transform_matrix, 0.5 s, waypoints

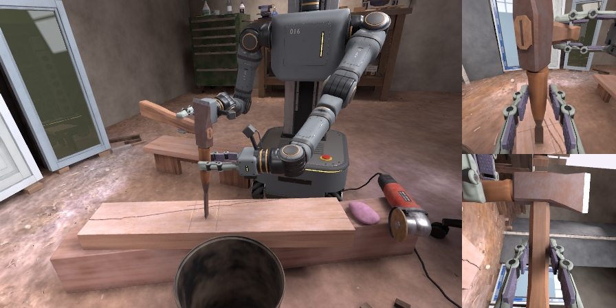R 565 -290 520, 99 -16 1, 0 4 100, 33. L 608 -203 425, 8 -99 -9, -100 -9 2, 38. Camera 1164 88 741, -84 -33 -43, -34 94 -5
right matrix: 0.161 -0.002 0.987 0.565 0.986 0.043 -0.161 -0.290 -0.042 0.999 0.009 0.520; gripper: 0.033
left matrix: 0.028 -0.996 0.083 0.608 -0.088 -0.085 -0.992 -0.203 0.996 0.021 -0.090 0.425; gripper: 0.038

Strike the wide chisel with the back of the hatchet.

right matrix: 0.162 0.004 0.987 0.565 0.985 0.054 -0.162 -0.290 -0.054 0.999 0.005 0.520; gripper: 0.000
left matrix: 0.021 -0.996 0.083 0.608 -0.086 -0.085 -0.993 -0.203 0.996 0.014 -0.087 0.426; gripper: 0.000
